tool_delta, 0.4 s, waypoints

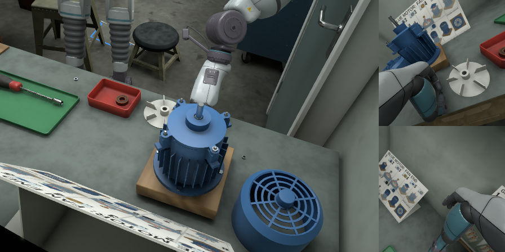R -383 257 434, 0 100 0, -4 0 -100, 119, tips 21 -14 152, 30 130 154, 6 130 155. L 97 621 595, 0 100 0, 18 0 98, 4, tips 24 -41 134, 27 -75 135, 9 -54 92. Base. Camera 621, 9 73 67, 99 -12 0

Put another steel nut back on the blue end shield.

R500500500i500500500m500500500 L500500500500500500496t500494500i500508500 B500500500
